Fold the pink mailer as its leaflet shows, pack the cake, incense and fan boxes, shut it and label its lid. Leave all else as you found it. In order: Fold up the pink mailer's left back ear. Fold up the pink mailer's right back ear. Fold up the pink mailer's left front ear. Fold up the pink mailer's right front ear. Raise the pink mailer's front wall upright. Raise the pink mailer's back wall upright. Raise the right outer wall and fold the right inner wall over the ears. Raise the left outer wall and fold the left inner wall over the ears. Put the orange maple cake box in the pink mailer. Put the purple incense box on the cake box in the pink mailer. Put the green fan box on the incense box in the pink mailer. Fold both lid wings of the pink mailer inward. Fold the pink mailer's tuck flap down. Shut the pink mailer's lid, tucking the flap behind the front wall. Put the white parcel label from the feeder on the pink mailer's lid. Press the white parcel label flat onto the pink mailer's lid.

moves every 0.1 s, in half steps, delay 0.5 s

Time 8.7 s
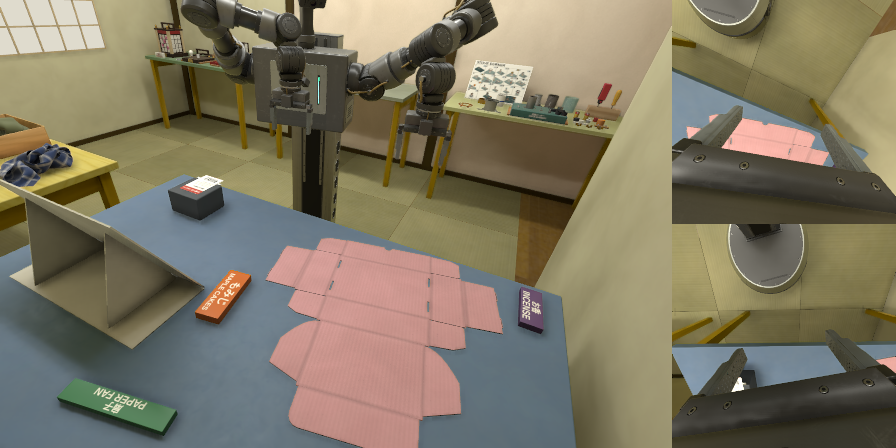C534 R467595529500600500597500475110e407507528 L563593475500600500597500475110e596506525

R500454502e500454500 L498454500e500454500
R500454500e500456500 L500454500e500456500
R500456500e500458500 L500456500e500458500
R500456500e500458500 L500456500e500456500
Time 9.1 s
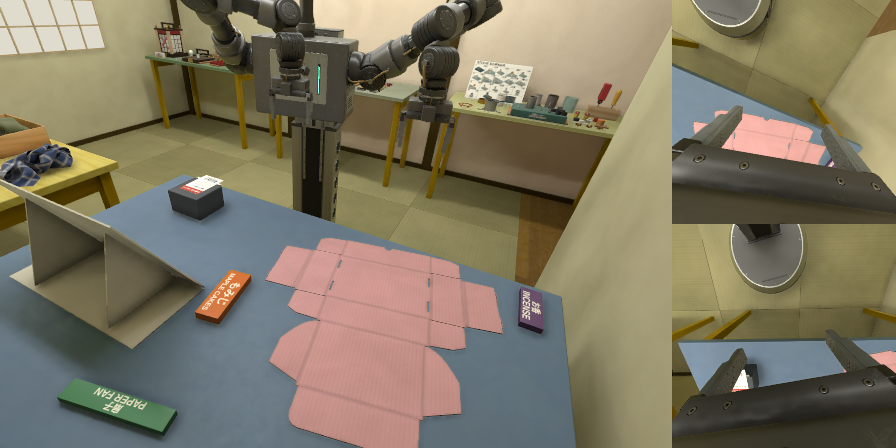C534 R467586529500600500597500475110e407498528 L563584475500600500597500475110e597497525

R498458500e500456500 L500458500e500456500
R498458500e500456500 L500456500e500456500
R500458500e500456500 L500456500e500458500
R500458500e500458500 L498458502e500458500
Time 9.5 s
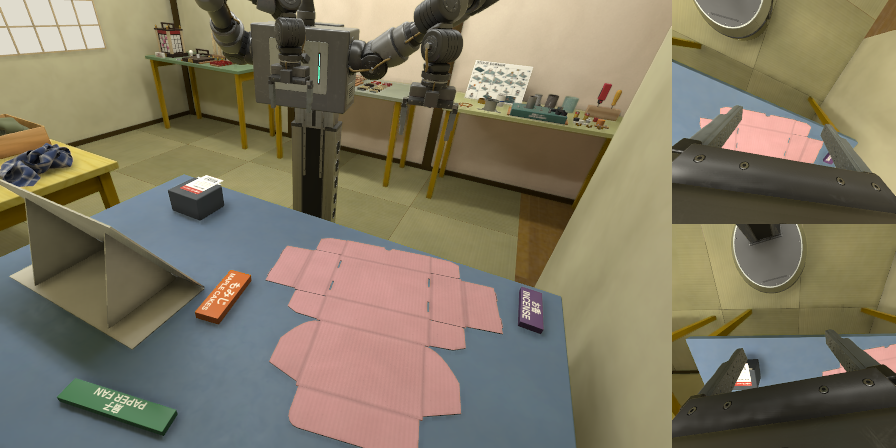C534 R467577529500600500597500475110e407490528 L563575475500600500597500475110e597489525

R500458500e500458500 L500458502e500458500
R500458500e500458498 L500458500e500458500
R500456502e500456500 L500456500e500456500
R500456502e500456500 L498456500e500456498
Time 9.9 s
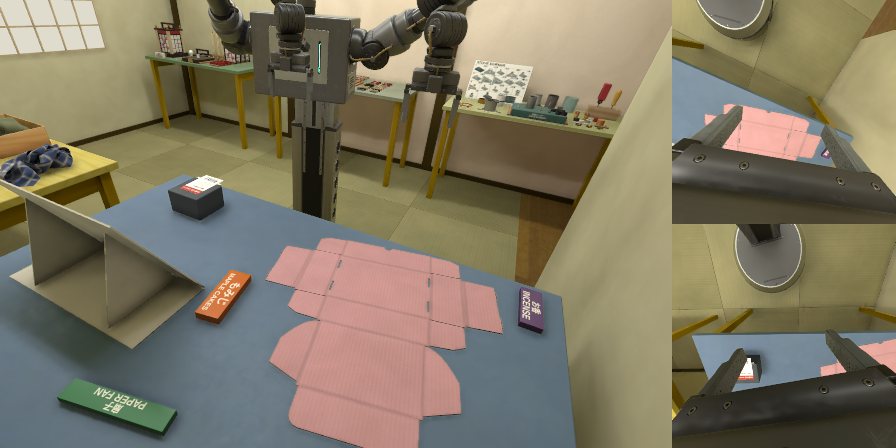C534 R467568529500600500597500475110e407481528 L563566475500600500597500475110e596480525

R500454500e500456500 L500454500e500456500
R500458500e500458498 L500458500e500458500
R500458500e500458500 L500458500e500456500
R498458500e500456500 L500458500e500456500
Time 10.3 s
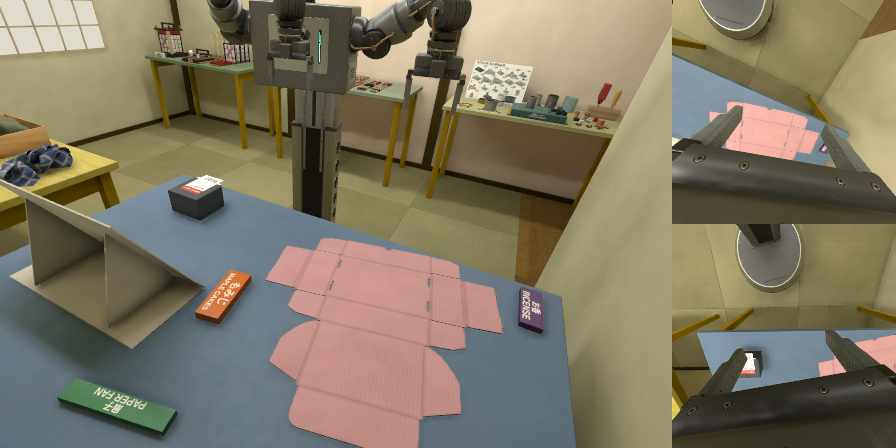C534 R467560529500600500597500475110e407473528 L563558475500600500597500475110e597472525

R498454500e500456500 L500454500e500456500
R498454500e500454500 L498454502e500456500
R500456502e500456500 L498454502e500456500
R500456500e500456500 L500456500e500456500
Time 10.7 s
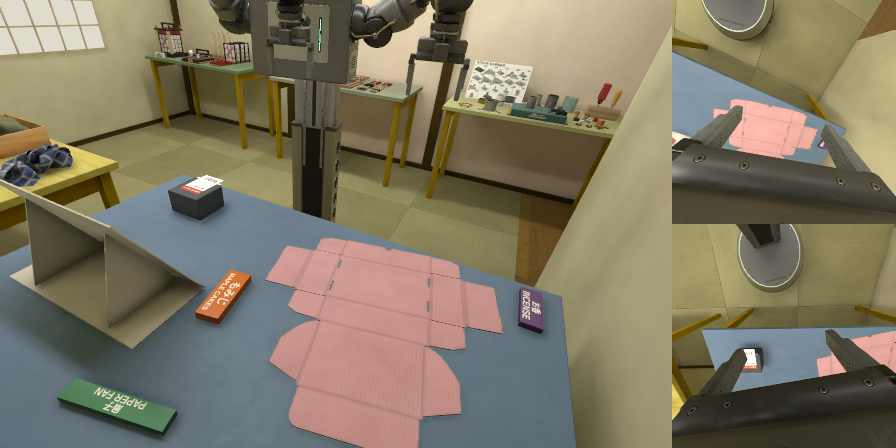C534 R467551529500600500597500475110e407464528 L563549475500600500597500475110e597463525

R500456500e500456500 L500456500e500456500
R500456500e500456500 L500456500e500456500
R500458500e500456500 L500458500e500456500
R500462502e502460498 L500462500e502460498
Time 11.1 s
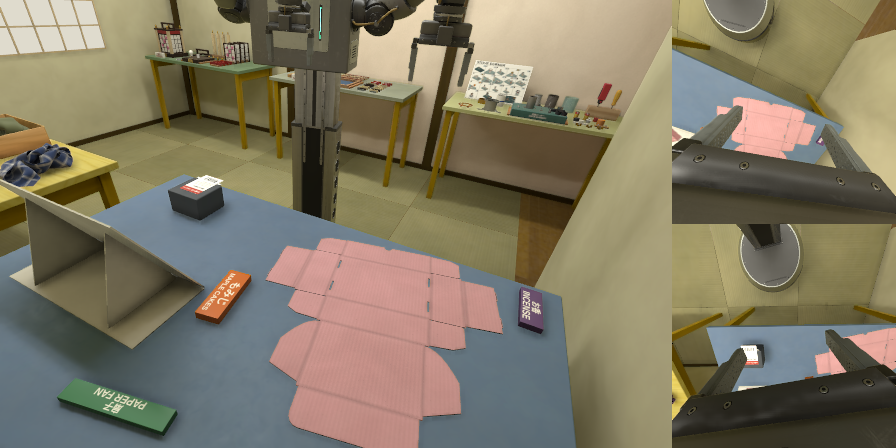C534 R467542529500600500597500475110e407455528 L563541475500600500597500475110e597454525

R500468502e502466494 L498468500e502464496
R500478500e502474494 L498476502e502472496
R500486500 L500484500e500482498
R498492500
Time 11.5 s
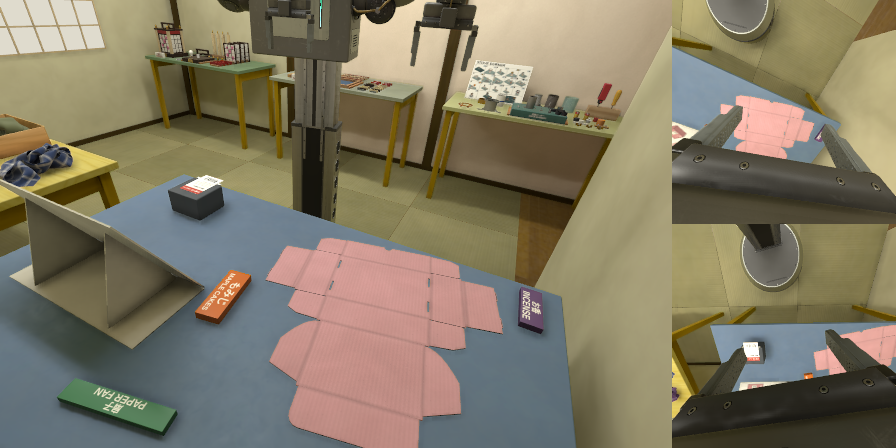C534 R467534529500600500597500475110e407446528 L563532475500600500597500475110e597445525

hold
hold
R500498500
hold
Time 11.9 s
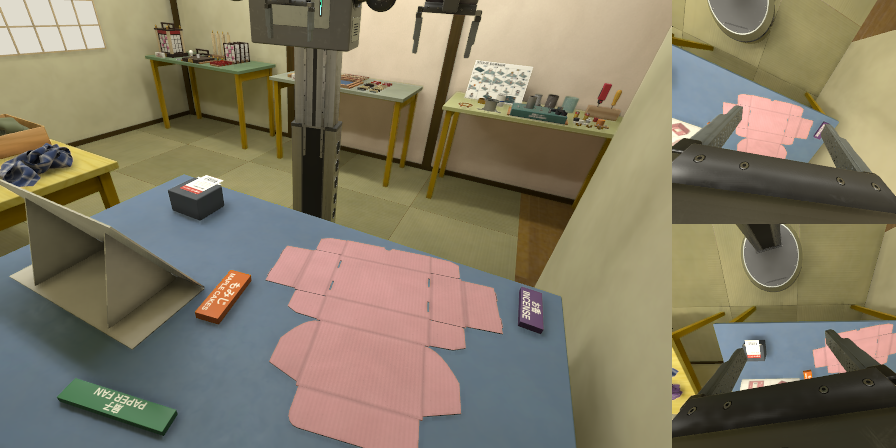C534 R467527529500600500597500475110e408439527 L563525475500600500597500475110e597438524

hold
hold
L500502500
L502508498498502504500
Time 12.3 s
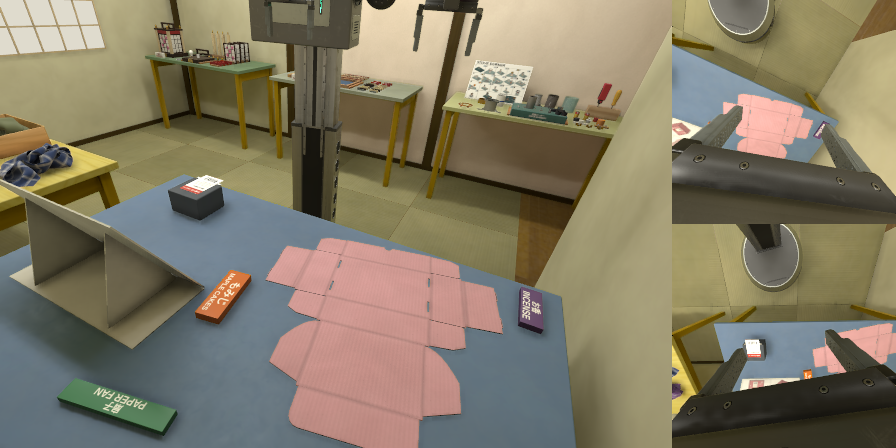C534 R467527529500600500597500475110e407439527 L563525475500600500597500475110e597438524

L506516496494504508500
L510524492492506510500
L514532490490506512500e536532515
L514542488488508516500e542540519
L512550486484510518500e550552525
L510556484480510520500e555568529
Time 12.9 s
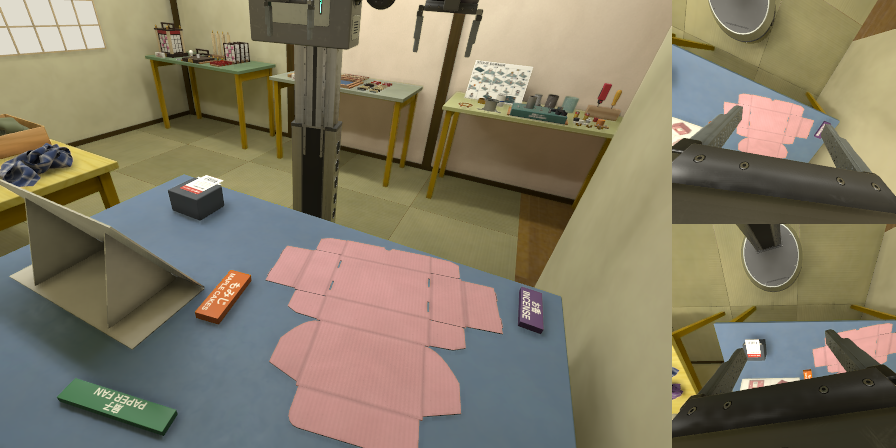C534 R467527529500600500597500475110e407438527 L563526474498600499597501474110e597438524

L508562480476508522500e557578533
L506568478472508523500e557590535
L503574474470506521500e557602537
L501580472466502519500e551616539
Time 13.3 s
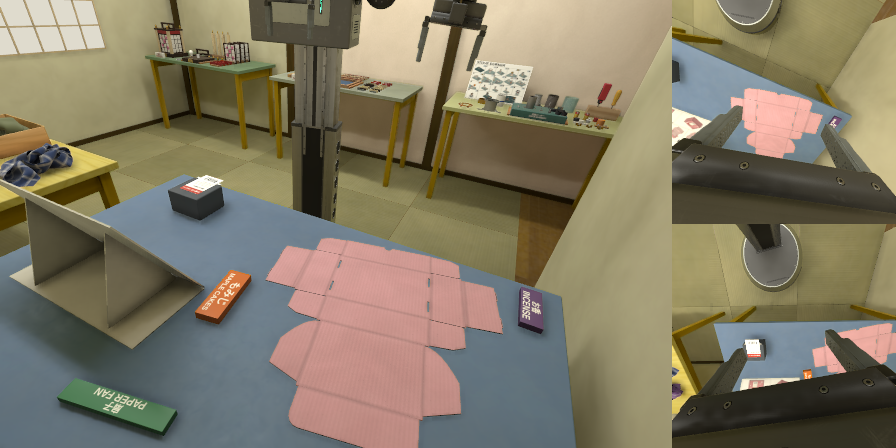C534 R467526529500600500597500475110e408438527 L566533472489599493595509469110e605445527

L497584470464498517500e543626539
L495586470462494513500e535634543
L495590470462488509500e525642546
L491594474464484505500e513652546
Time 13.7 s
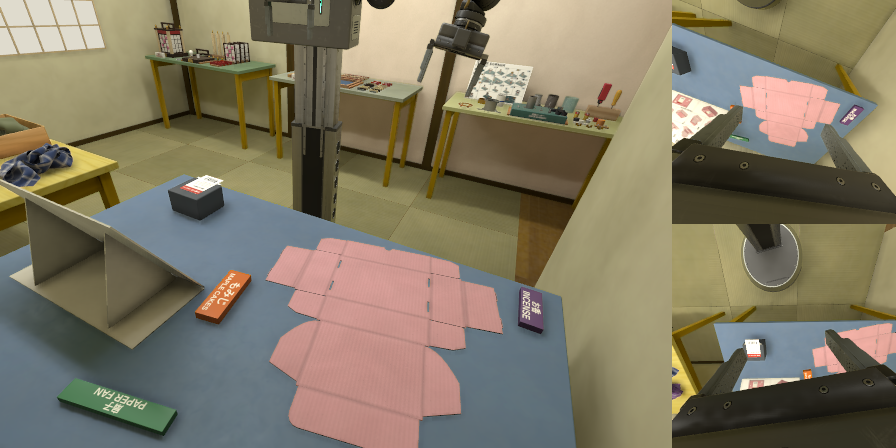C534 R467526529500600500597500475110e407438527 L567546468473594478591517461110e615459533

L488596478468480501500e497656542
L480598486474476499500e483652538
L472600497480474496500e471646537
L460602509486474494500e459644537
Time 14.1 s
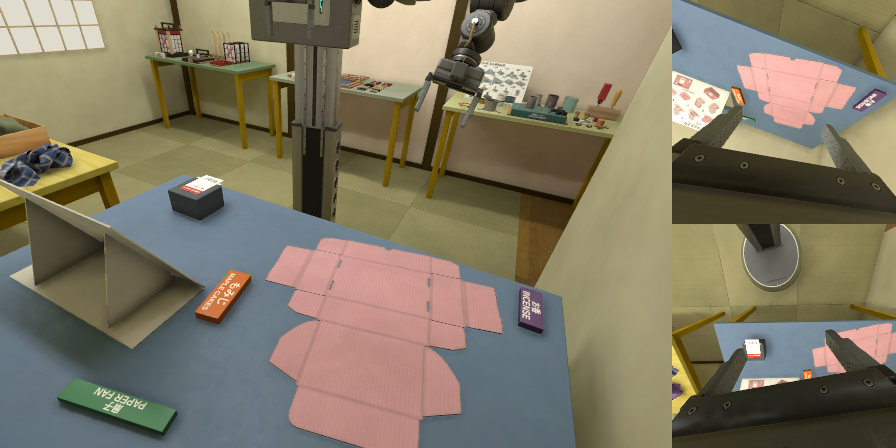C534 R467526529500600500597500475110e407438527 L567562462465583456590516459110e624482540

L450598519492474492500
L441596531500474492500
L431592539506476492500
L421584546510480494500
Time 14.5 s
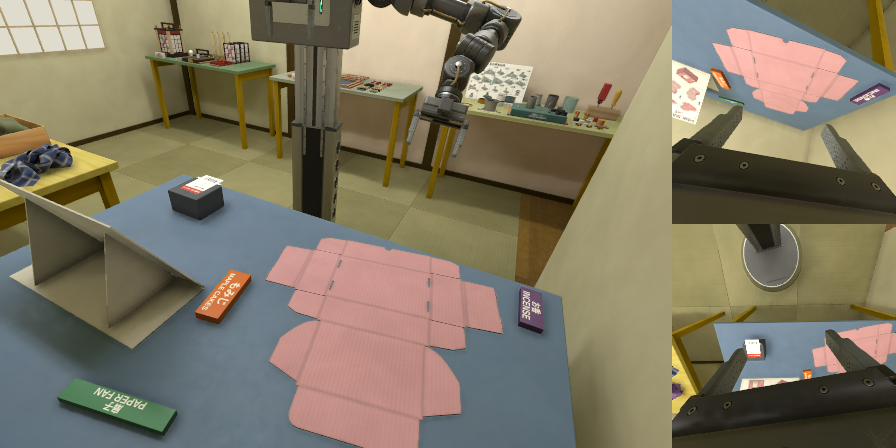C534 R467526529500600500597500475110e407438527 L564582458472572436594510469110e624512549

L411576552516484494500
L407566558520488494500
L405554558520492496500e414576512
L405546560522494496500e414568516
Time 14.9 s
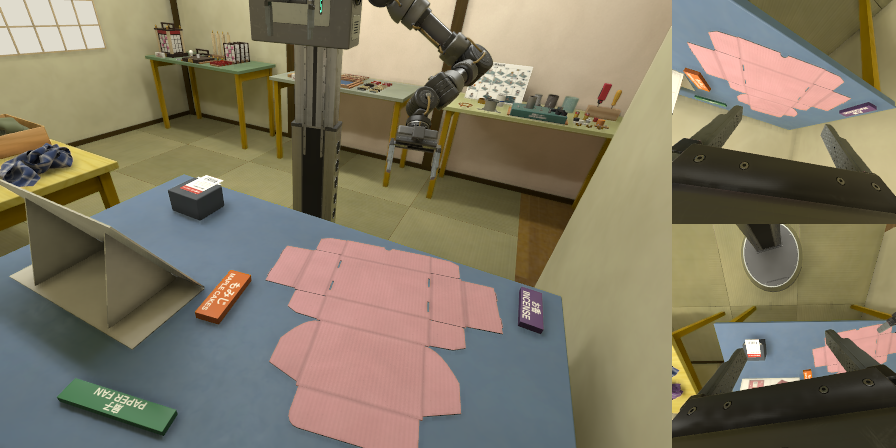C534 R467526529500600500597500475110e407438527 L554601463487570430599504485110e614540555

L407536560522496498500e416558514
L413526556522498498500e424546509
L423522551520500500500e434538509
L435514543516502500500e442530507
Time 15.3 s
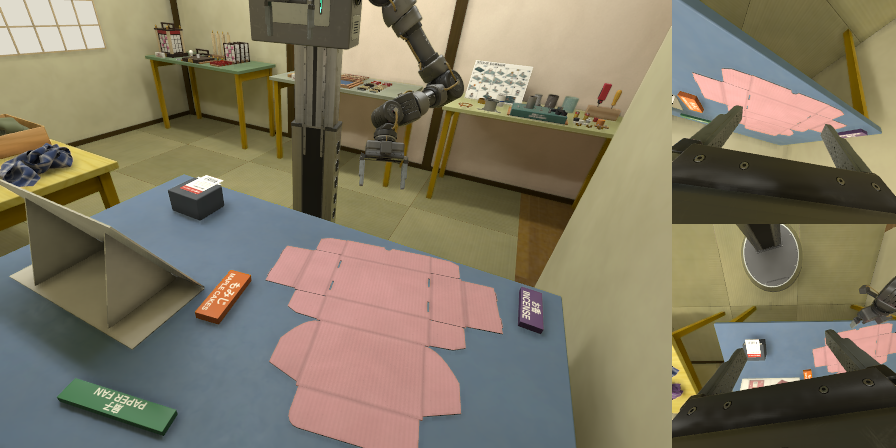C534 R467526529500600500597500475110e407438527 L537616473497578437600501496110e597560559

R500500500 L447510535512502500500
L459504529510502500500
L474502516506502500500
L486500508504502502500
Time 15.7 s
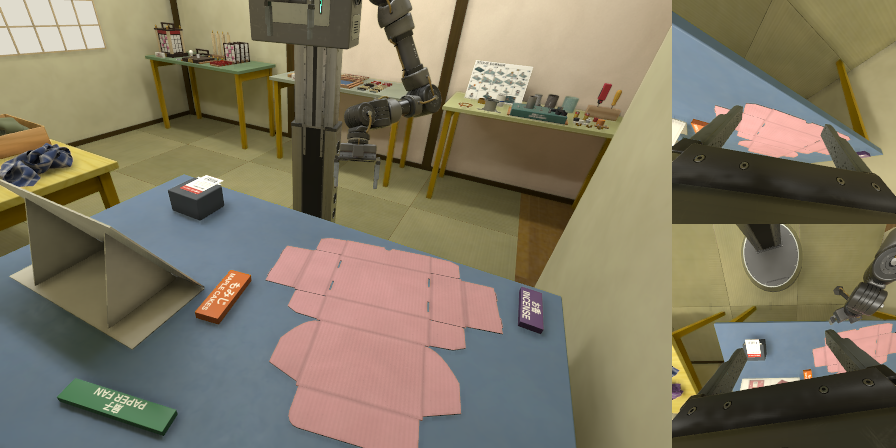C534 R467526529500600500597500475110e408438527 L519622484499586449600499498110e581572562

L496500502
hold
hold
hold
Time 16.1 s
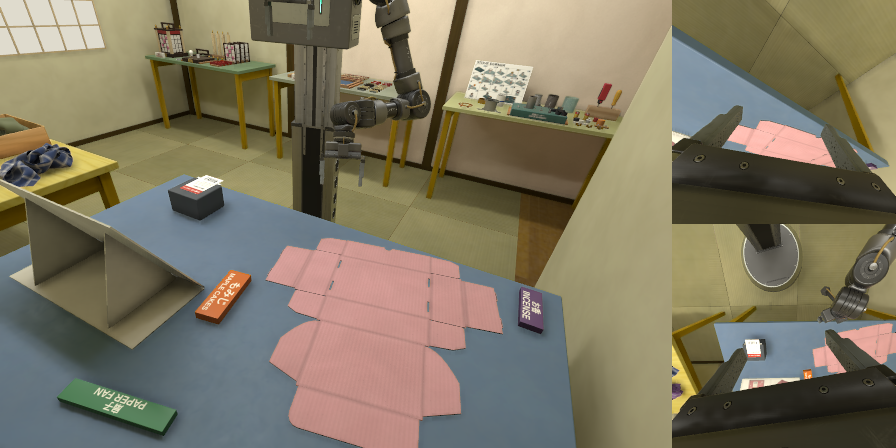C534 R467527529500600500597500475110e408438527 L509624491499590457600499497110e572576561

hold
R504502498500502498500
R510506498498504496500
R518510496496508492500
R524514494494512488500
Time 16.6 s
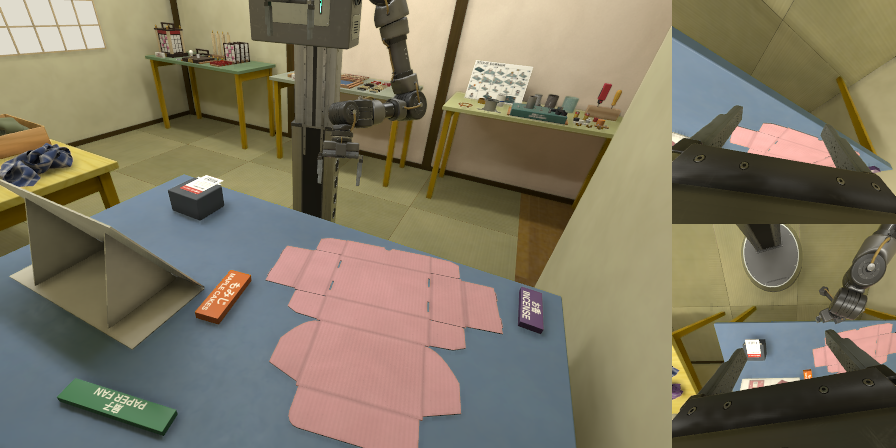C534 R467527529500600500597500475110e407438527 L508624491498591458600500496110e570578563

R532516489494516484500e496532482
R540520487494520480500e498540478
R548520487494524476500e498544476
R556520487493528470500e500548476 L500500500
R564518489493532466500e499556474
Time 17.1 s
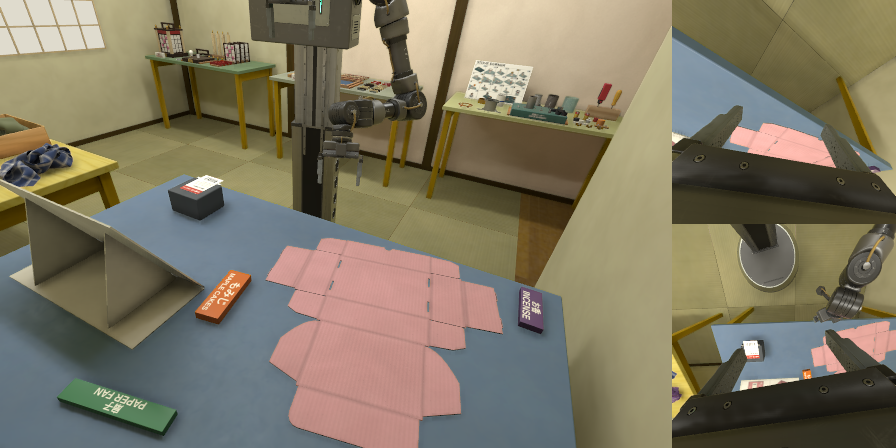C534 R469528529502600499596497472110e408440526 L508624491498591458600500496110e570578563

R572514489495538460500e499564472
R576508489499542456500e501568474
R578502488503546450500e497576474
R582494490509550444500e500584476
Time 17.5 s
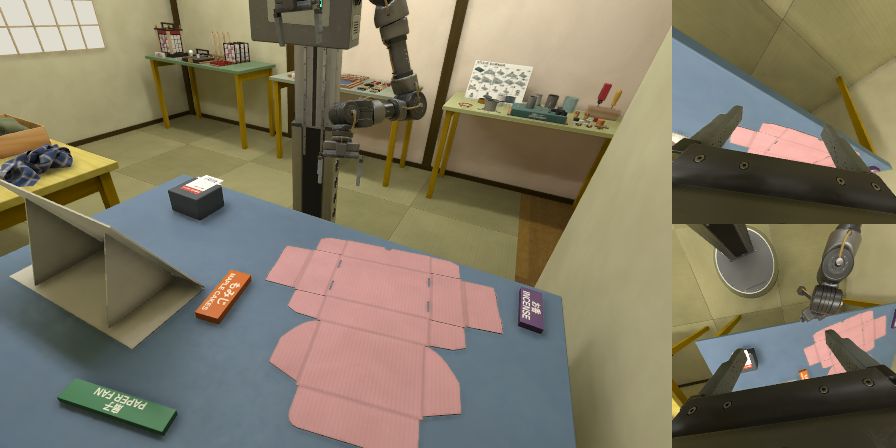C534 R476531526515599493590484460110e407446523 L508624491498591458600500496110e570578563

R582484490515556440500e502590478
R580474488523562434500e504596482
R574466487535568425500e500612486
R562462485548572419500e494626492
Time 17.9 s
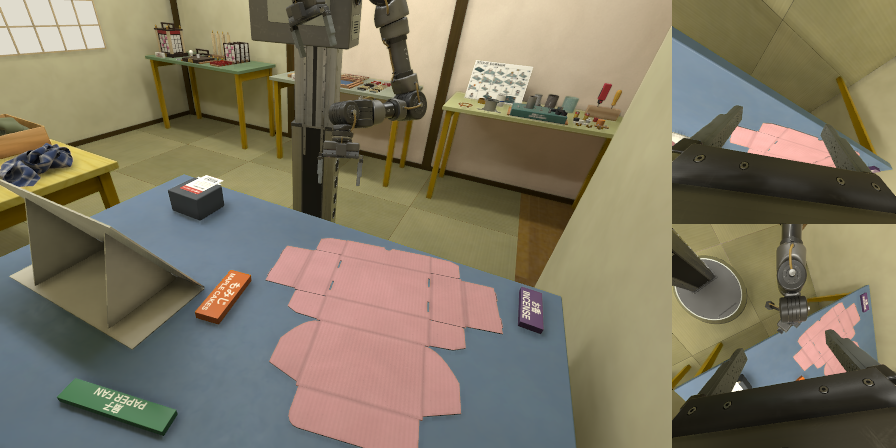C534 R490534524536592484571462441110e408458517 L508624492498591458600500496110e570578563

R546464481564574417500e490632500
R528474475580576416500e484638508
R509490468594574420500e478638518
R493506458607572422500
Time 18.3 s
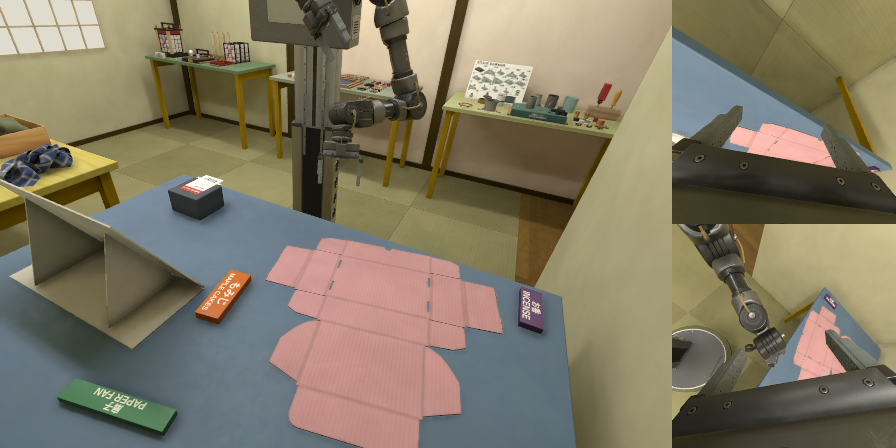C534 R506532522562574473525449418110e408475513 L508624491498591458600500496110e570578563

R481522446613572422500
R467534433613576422500e459626547
R451546423609580422500e459616555
R432558415605586422500e457608561
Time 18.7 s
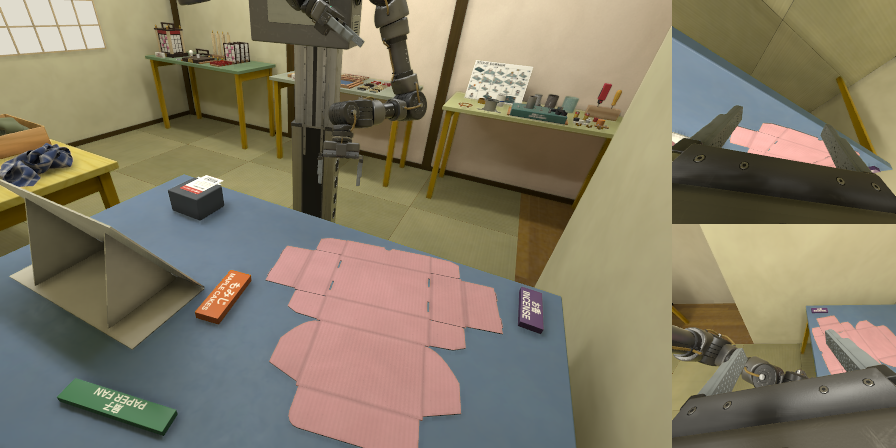C534 R516525518579548461460492409110e407500513 L508624491498591458600500496110e570578564

R416574416597592424500e461600567
R400590420593596426500e463592571
R389604432587600428500e465584573
R379616448581602432500e467576575
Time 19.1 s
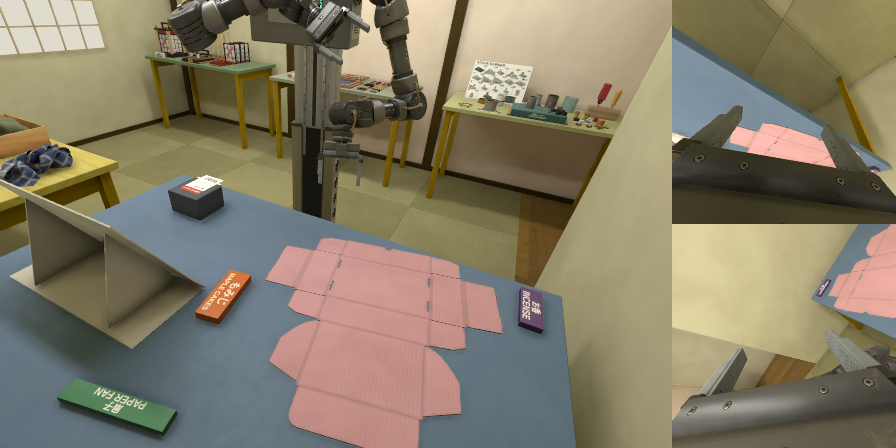C534 R513528508579537452443573462110e401526520 L508624491498591458600500496110e570578564

R373626466573604437500e471568575
R370630487565604441500e471558577
R368634507559606445500e471554575
R372628524551604451500e475544570
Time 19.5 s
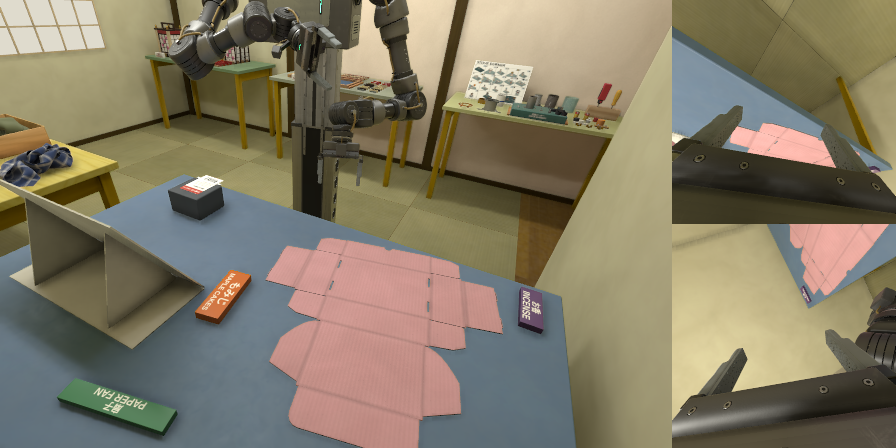C534 R498542491563539432493589545110e393546532 L508624491498591458600500496110e570578564

R377622540545602459500e477538568
R383614552539598465500e479532568
R389608564533596469500e481528564
R399596568526590478500e481524558
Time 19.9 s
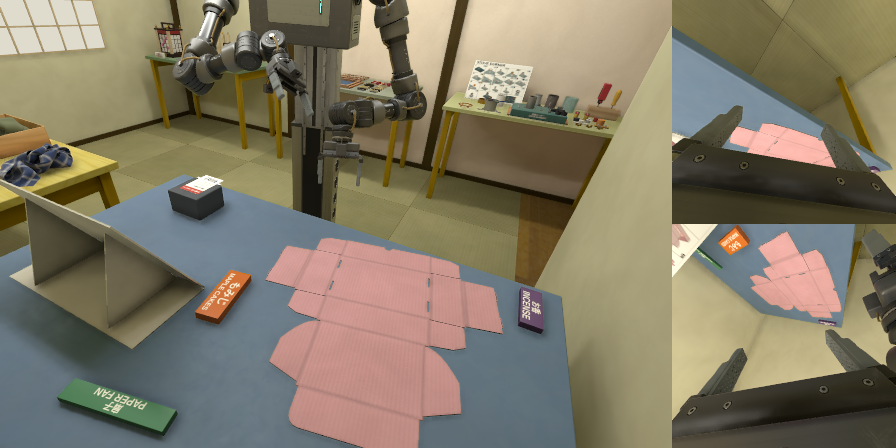C534 R473567484531556423566545560110e387560548 L508624491498591458600500496110e570578564

R407586574522584482500e485522556
R417574574520578486500e487518552
R427564571516572490500e489514548
R439552567514564494500e491510540
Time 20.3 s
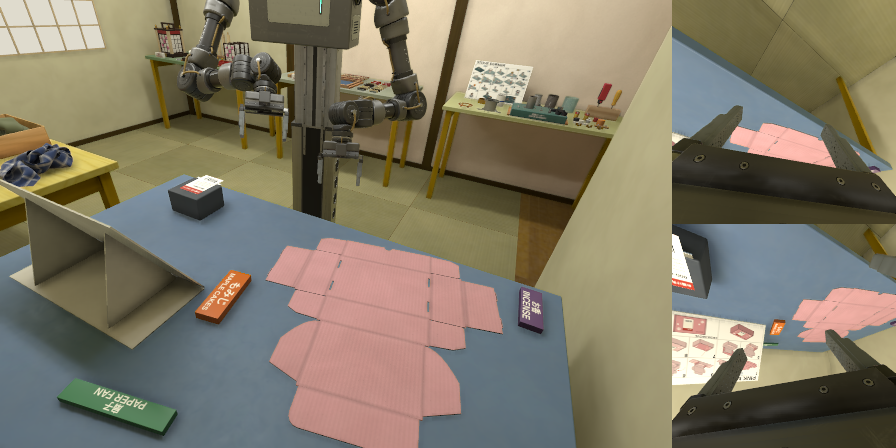C534 R448592491500576435600506507110e382569562 L508624491498591458600500496110e570578564

R447544561510554498500e491508534
R455538557508546500500
R465528547506538500500
R475520536504530500500
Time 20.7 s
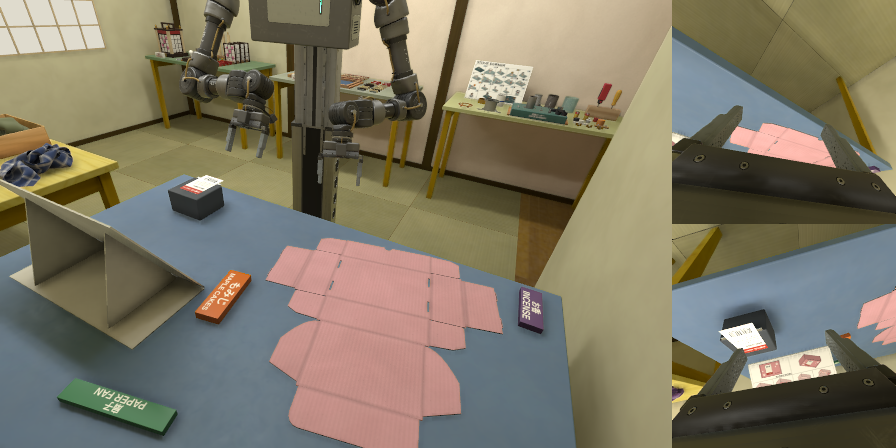C534 R430609505479586454587495451110e378573574 L508624491498591458600500496110e570578563

R482514524504520500500
R490508514502510500500
R496502506
hold
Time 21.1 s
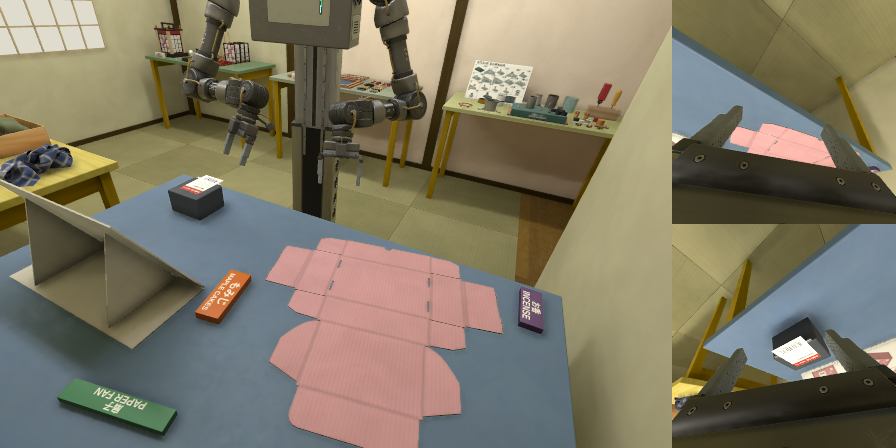C534 R419619517467590472561498421110e376575581 L508624491498591458600500496110e570578563

hold
hold
B499500504
B496500514
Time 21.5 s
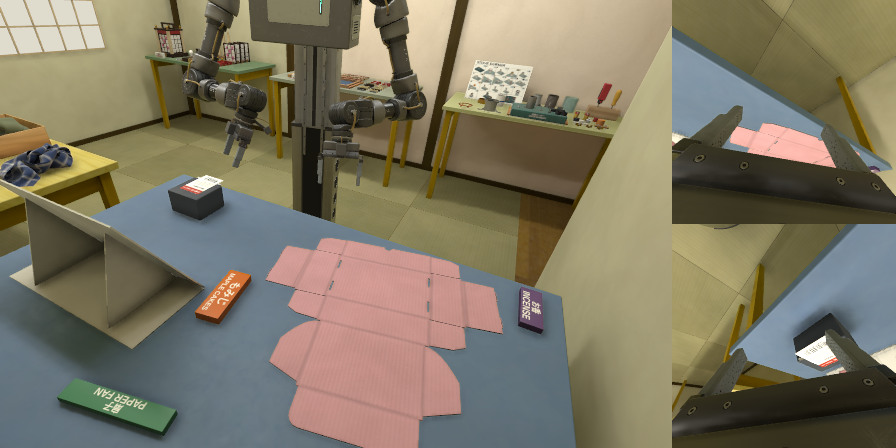C534 R415622523463591480548500412110e376576585 L508624491498591458600500496110e570578563

B493500530
R502498500 B489500545
R504498500 L504500504 B486499558
B483499567
B482499573
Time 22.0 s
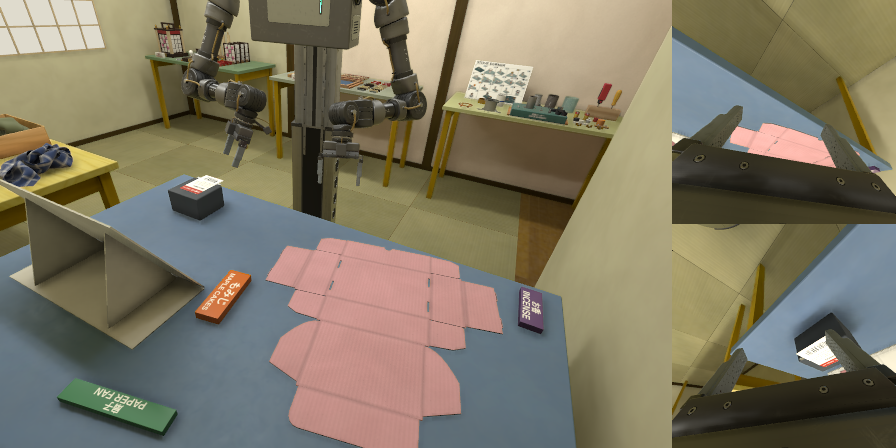C534 R415622523463591480548500412110e375576585 L508624492498591458600500496110e570578564

B480499576
L500498502500498500500 B480499577
R500500500 B481499575
B483499569
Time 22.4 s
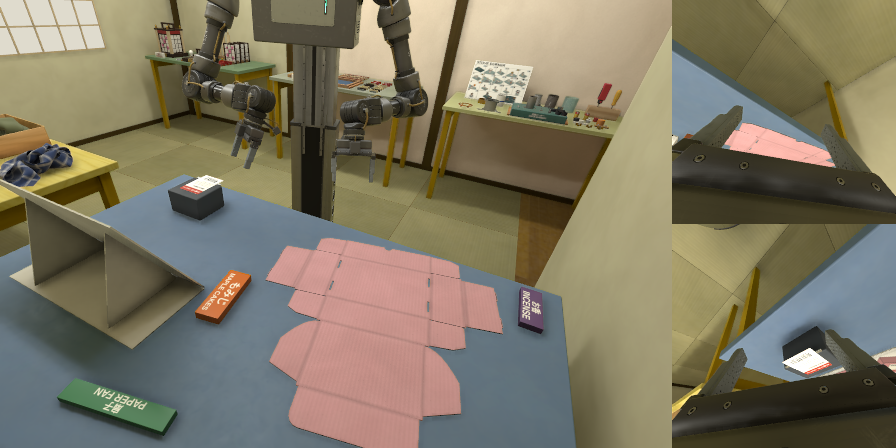C534 R426622520466591476558500418110e380576577 L522624500503591458600500508110e575578579

R500500500 L500500498 B485499560
B488499549
L498500498 B491499534
B495500519
